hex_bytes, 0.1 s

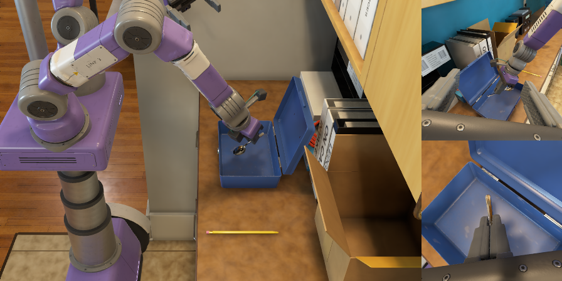R 129 840 1035, 37 82 44, 76 0 -64, 6. L -18 552 1206, 61 28 -74, -78 32 -53, 94. Camera 926, 1 64 77, 100 -1 0

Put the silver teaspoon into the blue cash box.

7BC7FF860800800800FFF800800800800800800000
